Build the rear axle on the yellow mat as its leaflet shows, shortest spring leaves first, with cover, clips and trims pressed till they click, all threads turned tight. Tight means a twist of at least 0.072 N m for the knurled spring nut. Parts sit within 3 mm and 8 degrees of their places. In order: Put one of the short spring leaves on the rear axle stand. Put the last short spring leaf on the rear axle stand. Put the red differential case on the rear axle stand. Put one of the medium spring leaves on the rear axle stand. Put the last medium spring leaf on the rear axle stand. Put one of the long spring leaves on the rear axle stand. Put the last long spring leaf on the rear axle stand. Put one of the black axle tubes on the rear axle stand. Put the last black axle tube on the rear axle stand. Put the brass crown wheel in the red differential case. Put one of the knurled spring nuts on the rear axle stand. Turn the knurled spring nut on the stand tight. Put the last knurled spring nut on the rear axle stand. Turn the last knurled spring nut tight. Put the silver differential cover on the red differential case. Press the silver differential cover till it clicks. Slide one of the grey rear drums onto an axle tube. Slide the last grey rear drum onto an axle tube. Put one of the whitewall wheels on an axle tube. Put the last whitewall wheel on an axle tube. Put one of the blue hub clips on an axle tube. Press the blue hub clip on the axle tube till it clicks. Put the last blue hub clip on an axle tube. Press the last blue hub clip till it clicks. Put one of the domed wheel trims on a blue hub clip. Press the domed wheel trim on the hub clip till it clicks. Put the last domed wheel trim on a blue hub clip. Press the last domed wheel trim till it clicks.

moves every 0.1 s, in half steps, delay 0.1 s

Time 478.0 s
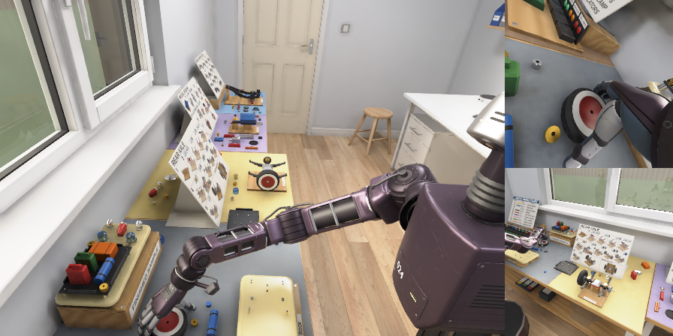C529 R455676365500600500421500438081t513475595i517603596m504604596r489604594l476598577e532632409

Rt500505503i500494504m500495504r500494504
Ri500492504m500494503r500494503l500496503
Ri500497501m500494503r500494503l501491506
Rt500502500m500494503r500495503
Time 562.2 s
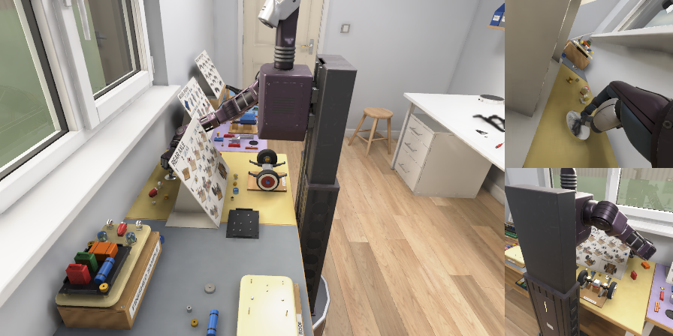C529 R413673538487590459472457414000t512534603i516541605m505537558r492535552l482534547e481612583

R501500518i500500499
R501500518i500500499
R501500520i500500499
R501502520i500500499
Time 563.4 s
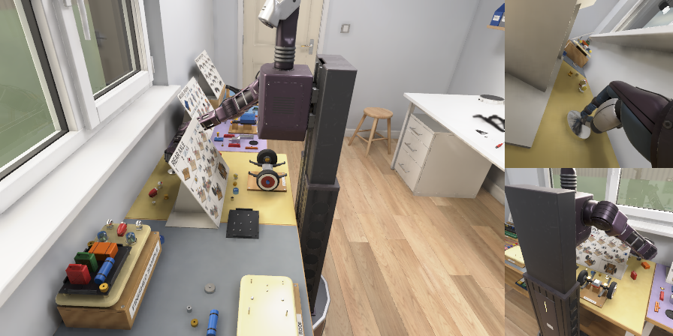C529 R414673551487590459471457414000t511534603i516542605m505537558r492534551l482534546e481611584

R501500518t500502499i500500499
R501500518t500501499i500501499
R502500512i500501499
R500500504
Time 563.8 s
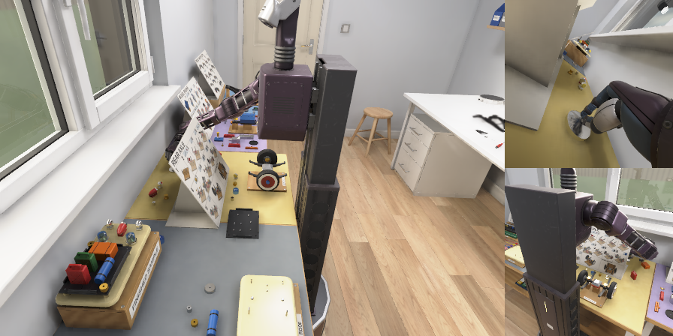C529 R414673556487590459471457414000t511534602i516541605m505537558r492534551l482534546e480611583

hold
hold
R501492498499500502500
R501484498i500501500
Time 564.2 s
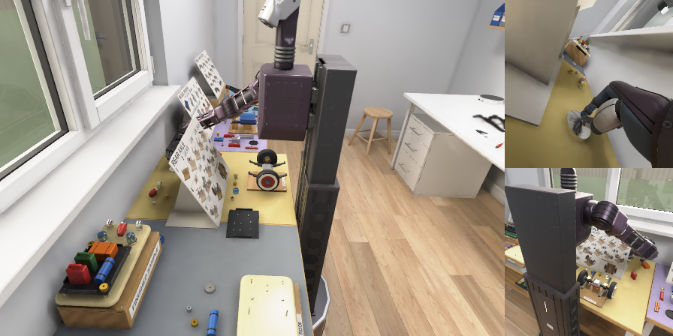C529 R414672556486590459472457414000t511533602i516541605m505537558r492534551l482534546e480611583

R503472499i500502500
R503466497t501503500i500502500
R503474497i500502500
Ri500501500
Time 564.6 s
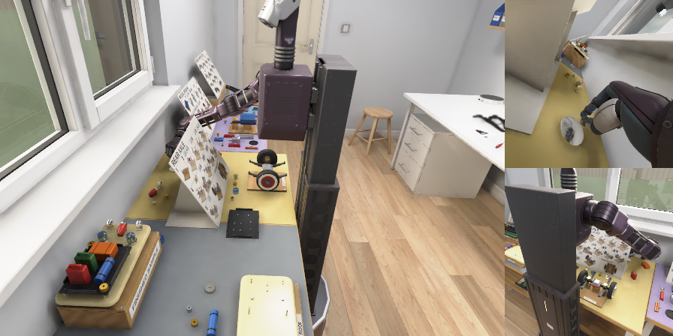C529 R414667556486590459472457414000t511533603i516541605m505537558r492534551l482534546e483609588

hold
hold
Rt500499500i500503500
R501498498t500493502i500515504m500499510
Rt499473503i501532503m499506529r500500501
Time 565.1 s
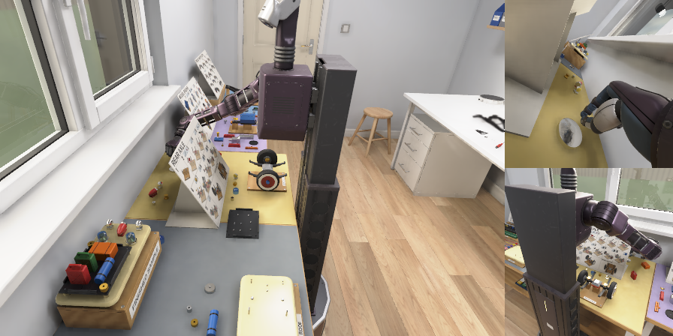C529 R414667556486590459472457414000t511531604i516543606m505536559r492534551l482534546e483609588

Rt501463501i504546499m499530544r500499502l501499502
Rt501462497i504535497m500550537r500499503
Rt502476496i503519497m501542519l500499503
Rt501489497i501509497m501524503r500500502
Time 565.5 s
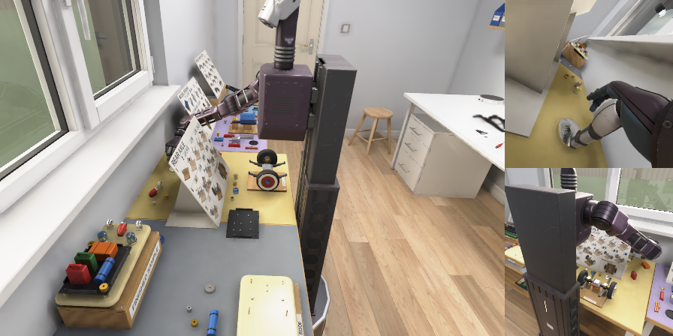C529 R414667556486590459472457414079t512491604i520586605m505578606r492533554l482533548e483609588

Rt501497499m501512499
Ri500503499m500507499r500500501
R498498499505504498500t500510502i500493502m500496500
R498494499512510492500i500492502m500489500
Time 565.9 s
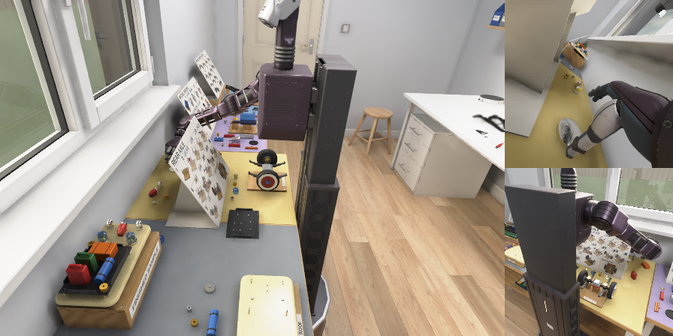C529 R414667556486591460471458414081t512490603i520589604m505588605r492533555l482533550e483608588

R496490500521516485500t500509501
R493486501532524481500t500505500i500497500m500496500
R491484501536530480500t500504500i500497500m500499500
R491482501537530483500
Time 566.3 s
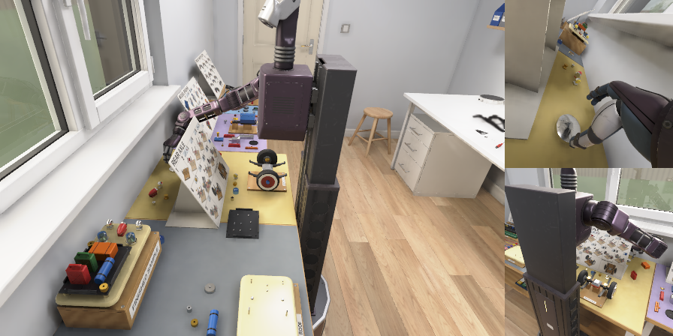C529 R413665557494598481453481414067t512500604i520581606m505578606r492533555l482533550e485601594

R493484501531526487500i500497499e485448520
R496488500523520492500t500505501i500501500m500498500e485462511
R497494501513512495500t501500500i500499500m500499500
Rt500499500i500499500
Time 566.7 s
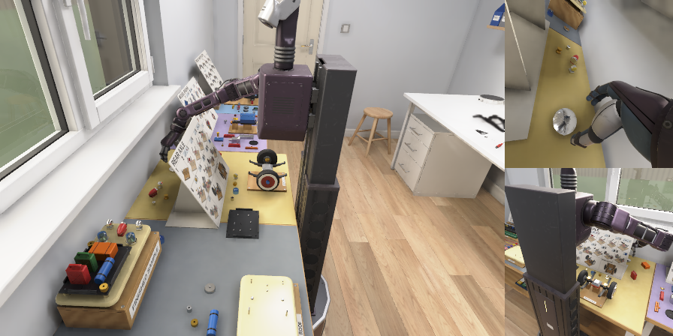C529 R411663558499600499440499420063t512503605i520580606m505577606r492533555l482533550e482594597

hold
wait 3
R503498497
hold
R503500497
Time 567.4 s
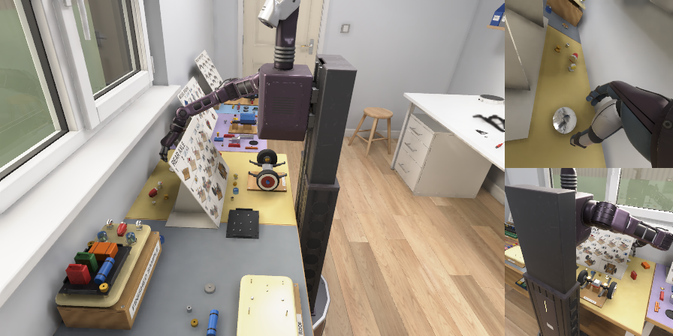C529 R412663558500600500439500420064t512501605i520578605m505577606r492533555l482533550e482593597

hold
hold
hold
R507518492502500501500
R513540488
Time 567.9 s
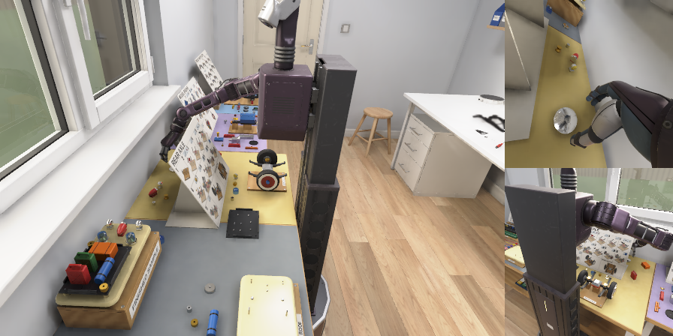C529 R412663558500600500439500420064t512501605i520578605m505577606r492533555l482533550e482594597

R513546490
R509542493
R503538497
R503532497
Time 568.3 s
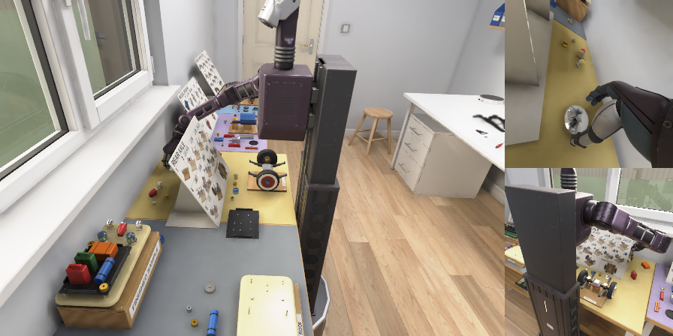C529 R414673557500600500439500420064t512501605i520578605m505577606r492533555l482533550e482599594

R501520498
hold
hold
Rt500504500i500495500m500495500
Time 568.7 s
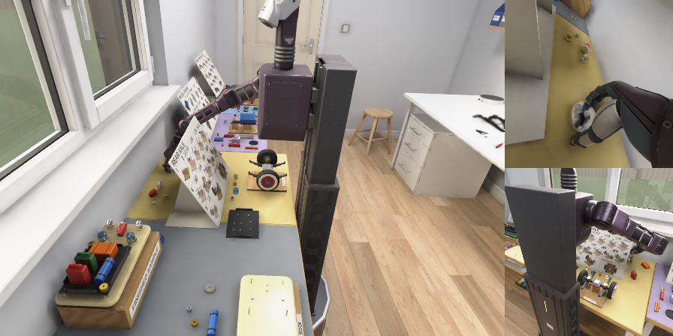C529 R414676557500600500439500420064t512501605i520578605m505577605r492533555l482533550e482601593

hold
Rt500504500m500495500
Rt500504500i500495500m500495500
Rt500504500i500495500m500495500
Rt500504500i500495500m500495500
